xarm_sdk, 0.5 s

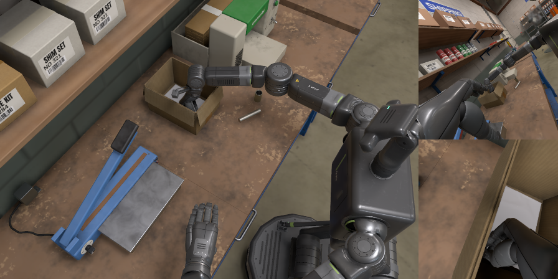R 623 -279 38, -39 42 -82, 72 -42 -55, 0, tips 15 42 124, 22 51 126, 4 50 125, -12 51 122, -28 53 109. L 441 262 340, 4 -54 -84, -6 84 -54, 96, tips 15 12 123, 21 -106 124, 4 -106 125, -13 -107 122, -28 -104 102. Camera 399 576 1294, 9 -52 -85, -98 -20 2
right.set_servo_cartesian([623.3, -279.0, 38.5, -146.0, -8.1, 54.5])
right.set_gripper_position(0)
right.move_thumb(14.5, 41.7, 123.9)
right.move_index(21.9, 50.8, 125.7)
right.move_middle(4.2, 49.6, 125.1)
right.move_ring(-12.2, 50.8, 121.8)
right.move_little(-27.7, 52.6, 109.4)
left.set_servo_cartesian([440.7, 262.3, 340.4, -147.1, -0.2, -175.9])
left.set_gripper_position(850)
left.move_thumb(15.0, 12.0, 123.1)
left.move_index(21.1, -105.7, 124.2)
left.move_middle(4.0, -106.2, 125.3)
left.move_ring(-12.6, -106.9, 121.5)
left.move_little(-28.1, -104.4, 102.2)

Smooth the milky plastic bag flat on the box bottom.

right.set_servo_cartesian([616.6, -266.9, 26.1, -145.2, -8.0, 54.4])
right.move_thumb(16.5, 54.8, 118.9)
right.move_index(19.9, 43.2, 122.7)
right.move_middle(4.2, 47.1, 123.1)
right.move_ring(-12.2, 50.9, 121.8)
right.move_little(-27.6, 52.7, 109.4)
left.set_servo_cartesian([440.6, 262.1, 340.6, -147.1, -0.2, -175.9])
